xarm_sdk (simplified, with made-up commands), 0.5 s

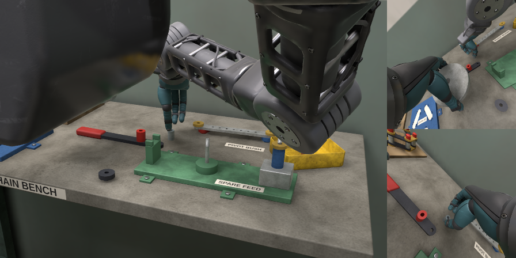R 593 70 46, 0 0 -100, 95 30 0, 28, tips 15 26 124, 21 68 126, 4 68 125, -12 69 121. L 442 187 132, -1 0 -100, -100 0 1, 96, tips 15 4 124, 21 -119 115, 3 -118 119, -13 -114 118. Base. Camera -218 -278 383, 87 31 -38, 34 -94 1
right.set_servo_cartesian([592.6, 69.9, 45.8, 180.0, -0.1, 107.6])
right.set_gripper_position(246)
right.move_thumb(14.7, 25.5, 124.4)
right.move_index(21.1, 68.2, 125.6)
right.move_middle(4.3, 68.4, 125.5)
right.move_ring(-12.2, 69.1, 121.2)
left.set_servo_cartesian([442.4, 187.2, 131.9, 179.4, 0.2, -89.9])
left.set_gripper_position(850)
left.move_thumb(15.3, 4.4, 124.2)
left.move_index(21.2, -118.8, 114.6)
left.move_middle(3.5, -118.0, 118.6)
left.move_ring(-13.2, -114.4, 117.7)
base.move(0.0, 0.0, 0.0)

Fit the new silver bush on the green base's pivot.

right.set_servo_cartesian([591.7, 68.5, 21.0, 180.0, -0.1, 107.6])
right.set_gripper_position(247)
right.move_thumb(14.7, 24.8, 124.4)
right.move_index(21.1, 68.9, 125.6)
right.move_middle(4.4, 68.3, 125.5)
right.move_ring(-12.1, 69.2, 121.2)
left.set_servo_cartesian([443.3, 187.5, 135.7, 179.6, 0.3, -89.9])
left.set_gripper_position(819)
left.move_thumb(14.1, -37.7, 123.1)
left.move_index(18.5, -107.8, 118.7)
left.move_middle(4.6, -99.1, 122.2)
left.move_ring(-10.2, -105.3, 120.7)
base.move(0.0, 0.1, 0.0)
